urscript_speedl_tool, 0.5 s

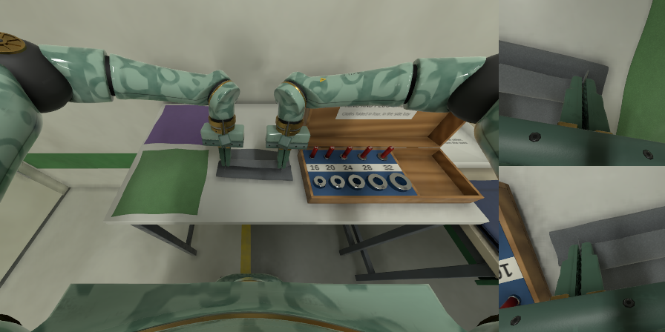R 101 417 307, -1 98 -22, -100 0 5, 2. L -74 417 316, -3 98 -21, -100 -2 6, 3. Base. Head 0 54. Camera 479, 0 81 58, 100 0 0

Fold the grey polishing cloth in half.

speedl(in_tool([-0.077, 0.000, 0.010, 0.01, 0.23, 0.00]), a=5) # right
rq_move(255) # right
speedl(in_tool([-0.077, 0.001, 0.011, -0.01, 0.25, 0.00]), a=5) # left
rq_move(241) # left
set_base([0.000, 0.000, 0.000])
set_head([0.00, 0.00])
